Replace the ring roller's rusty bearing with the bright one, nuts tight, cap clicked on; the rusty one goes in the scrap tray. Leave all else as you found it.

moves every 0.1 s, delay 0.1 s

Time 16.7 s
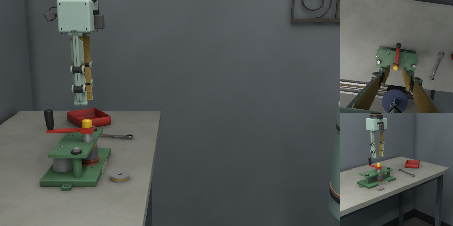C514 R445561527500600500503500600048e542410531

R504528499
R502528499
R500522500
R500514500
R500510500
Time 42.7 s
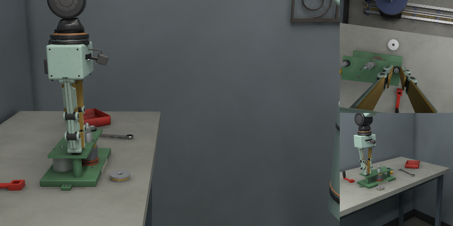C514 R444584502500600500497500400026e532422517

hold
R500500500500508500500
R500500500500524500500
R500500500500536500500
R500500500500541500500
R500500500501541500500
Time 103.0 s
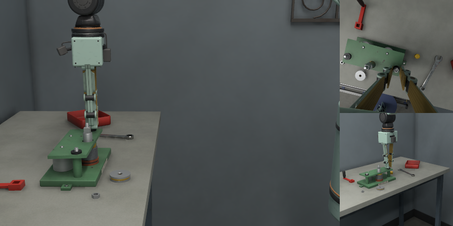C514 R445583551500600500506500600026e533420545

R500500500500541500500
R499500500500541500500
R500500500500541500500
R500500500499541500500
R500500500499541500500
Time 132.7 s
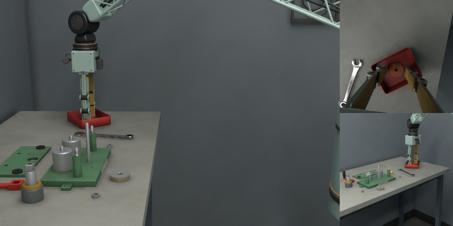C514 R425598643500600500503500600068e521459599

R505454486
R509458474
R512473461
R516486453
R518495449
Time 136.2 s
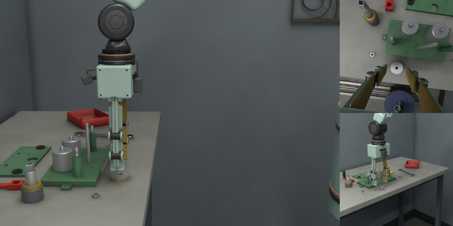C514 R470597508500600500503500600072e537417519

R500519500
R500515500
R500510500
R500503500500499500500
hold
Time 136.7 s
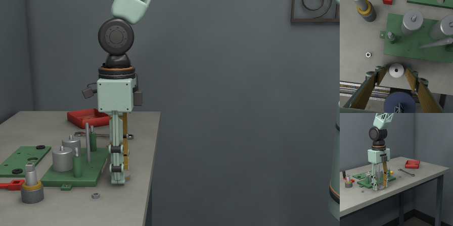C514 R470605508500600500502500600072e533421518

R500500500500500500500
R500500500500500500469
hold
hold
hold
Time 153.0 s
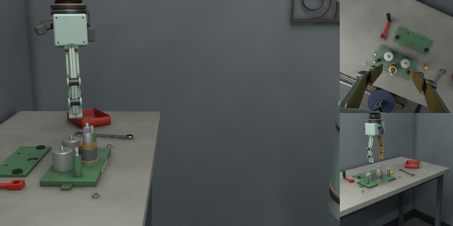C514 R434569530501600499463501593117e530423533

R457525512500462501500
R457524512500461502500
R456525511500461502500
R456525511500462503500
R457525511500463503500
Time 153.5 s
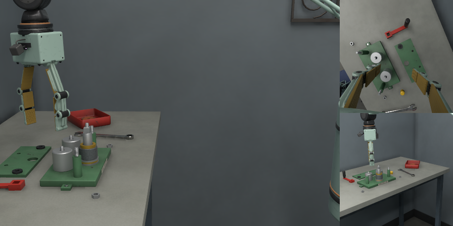C514 R411582536503600499411503545117e513447537

R464529509500469503500
R473535507500477503500
R484532504500487503500
R493524502500495503500
R499512501
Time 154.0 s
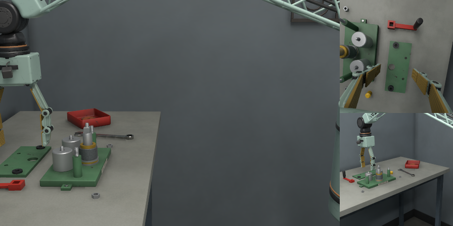C514 R396597539502600499400502503117e504467538

R500505500
hold
hold
R500508501
R500516501
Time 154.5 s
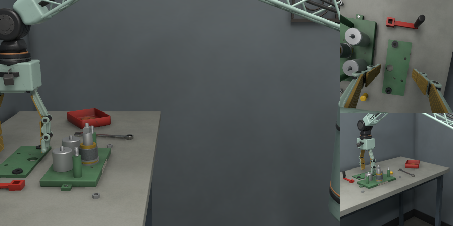C514 R396599539500600500400500502117e504466538

R499519500
R500513500
R500506500
hold
hold
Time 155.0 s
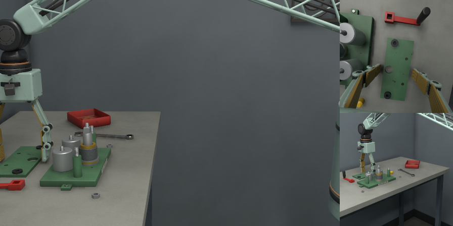C514 R396606540500600500400500503117e503470538

R500500500500500500466
hold
hold
hold
hold
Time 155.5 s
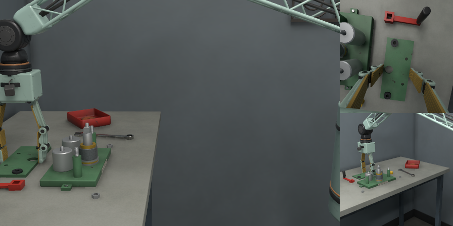C514 R396606540500600500400500503095e503470538

hold
hold
hold
R500494500
R500487500
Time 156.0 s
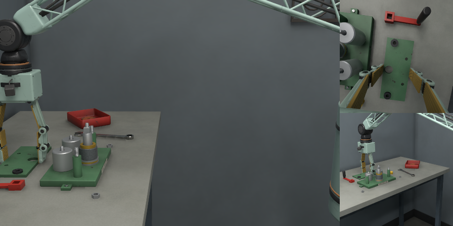C514 R396606540500600500400500502095e503470538

R502473499
R507460498
R518449495
R528451492
R537456489
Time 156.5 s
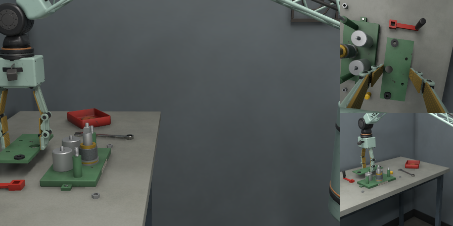C514 R402590538499600500400499503095e511451537

R539463488
R541465488
R540464488
R539465488
R536468489
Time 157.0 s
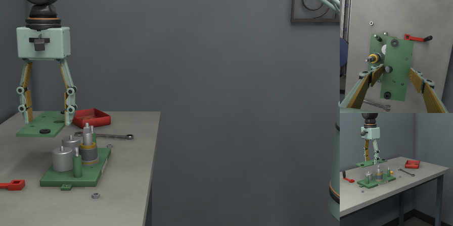C514 R423573532498600500400498503095e528425534

R532474490
R528483491
R521501493
R515517495
R507525498
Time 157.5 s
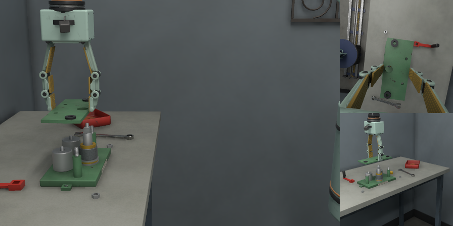C514 R438567527499600500400499503095e536416531

R502522500
R500516500500500499500
R500511500
R500503500
hold
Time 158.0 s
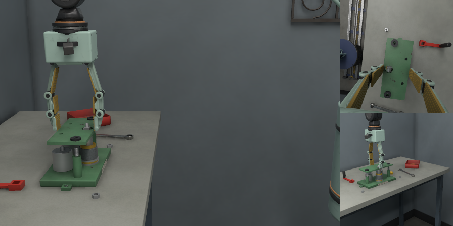C514 R439579527501600500400501503095e531421531

hold
hold
hold
R500496498
R500498497
R501500498
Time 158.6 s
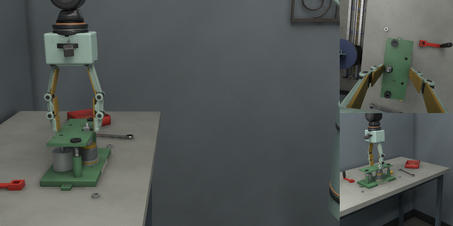C514 R439579526501600500400501503095e531421531

R501501499
R500501500
R500501500
R500501500
R500502499
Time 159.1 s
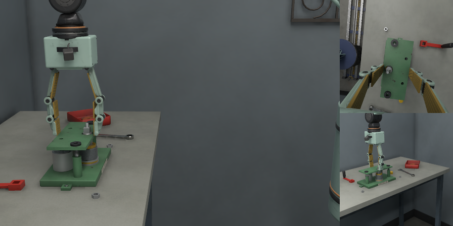C514 R439581526501600500400501503095e530423530

R500505500
R500507500
R500496500500500500500
R500496499500500501500
hold
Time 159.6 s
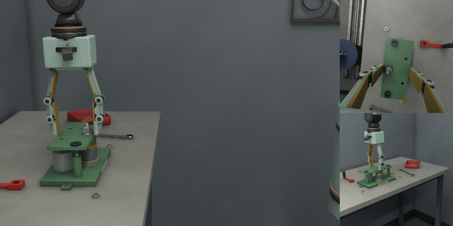C514 R439581526502600500400502502095e530423530

hold
hold
hold
R501493500500501501500
R501490500
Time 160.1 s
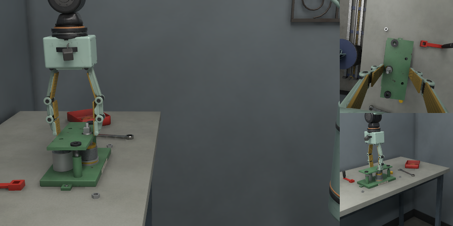C514 R439581526501600500400501502095e531422530

R501490499
hold
R499496499500500500500
hold
hold
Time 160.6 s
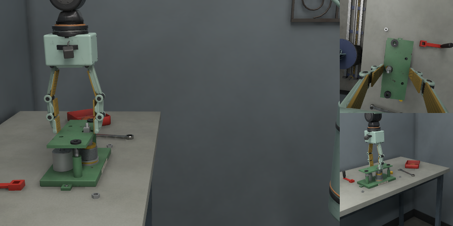C514 R439580526500600501400500503095e531421530

hold
R500496499499501501500
R500498499
R500500499
R500501499500500500500
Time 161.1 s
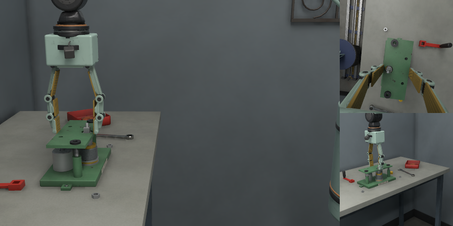C514 R439580526499600500400499503095e531421531

R500501499
R500501499
R500503499
R500506499
R500508499
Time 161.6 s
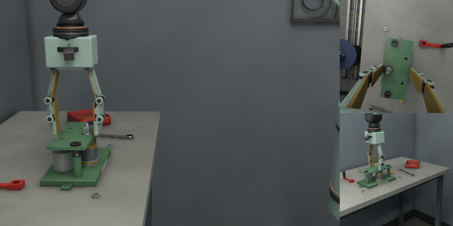C514 R439581526500600500400500503095e530422530

R500496500500500500500
R500496499
hold
hold
hold
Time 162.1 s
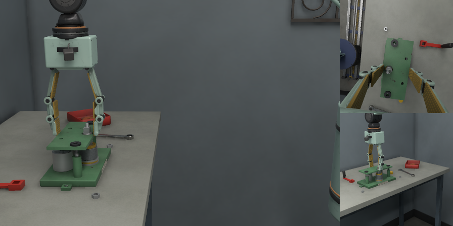C514 R439581526500600500400500502095e531422530

hold
R500494499500501501500
R500491499
hold
R500493499499500500500
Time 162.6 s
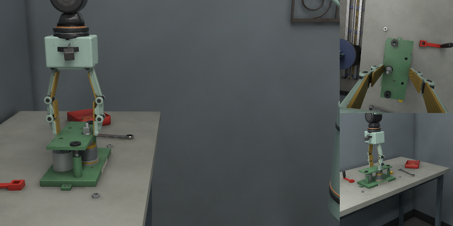C514 R439580526499600501400499503095e531421530

hold
hold
hold
R500494498500501500500
R500493498
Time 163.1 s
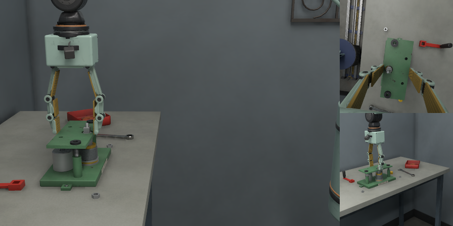C514 R439580526500600500400500503095e531421530

R500494498
R500497498
R500500498
R500501498
R500501498499501500500
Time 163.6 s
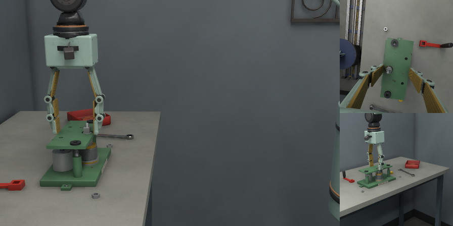C514 R439581526500600501400500503095e531422530

R500502498
R500504498
R500506498
R500496499500500500500
hold
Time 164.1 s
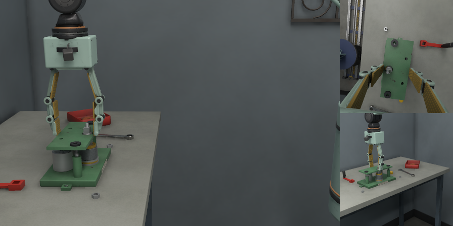C514 R439581526501600500400501503095e530423530

R500496498500501501500
hold
hold
hold
R501494497499501501500
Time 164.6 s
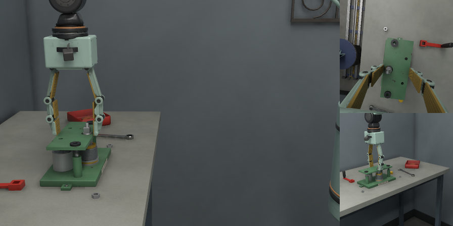C514 R439581526501600501400501503095e530423530

R501491497
hold
hold
R499494498
hold
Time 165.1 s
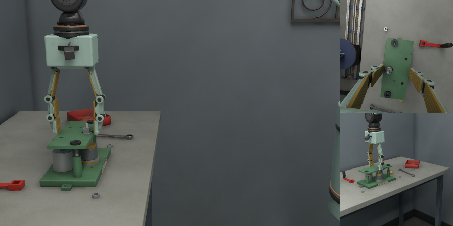C514 R439580526500600501400500503095e531422530

hold
R500496498
R500497499499500500500
R500499499
R500501499
